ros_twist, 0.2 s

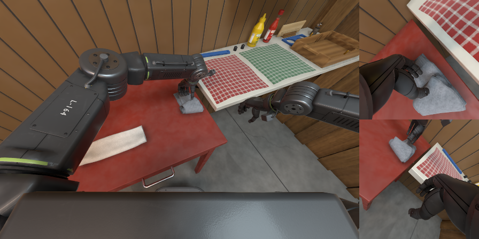R 424 -275 904, -8 -4 -100, 90 42 -9, 39, tips 12 14 104, 18 65 105, 3 66 106, -10 66 102, -24 68 92. L 578 -51 864, -23 -12 -96, -86 -45 26, 34, tips 12 -16 105, 18 -62 105, 3 -63 105, -10 -63 102, -23 -65 92. Base. Head 0 57. Camera 123 -2 1348, 54 0 -84, 0 -100 0

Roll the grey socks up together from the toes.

right_twist: {linear: {x: 0.000, y: 0.000, z: 0.000}, angular: {x: 0.00, y: 0.00, z: 0.00}}
right_gripper: {position: 0.039}
right_thumb: {thumb_x: 0.000, thumb_y: 0.000, thumb_z: 0.000}
right_index: {index_x: 0.000, index_y: 0.000, index_z: 0.000}
right_middle: {middle_x: 0.000, middle_y: 0.000, middle_z: 0.000}
right_ring: {ring_x: 0.000, ring_y: 0.000, ring_z: 0.000}
right_little: {little_x: 0.000, little_y: 0.000, little_z: 0.000}
left_twist: {linear: {x: -0.003, y: 0.001, z: 0.050}, angular: {x: 0.18, y: -0.32, z: 0.00}}
left_gripper: {position: 0.044}
left_thumb: {thumb_x: 0.000, thumb_y: 0.018, thumb_z: 0.000}
left_index: {index_x: 0.000, index_y: -0.017, index_z: 0.000}
left_middle: {middle_x: 0.000, middle_y: -0.015, middle_z: 0.000}
left_ring: {ring_x: 0.000, ring_y: -0.020, ring_z: 0.000}
left_little: {little_x: 0.000, little_y: -0.015, little_z: -0.002}
cmd_vel: {linear: {x: 0.000, y: 0.000}, angular: {z: 0.00}}
head: {pan: 0.00, tilt: 0.00}
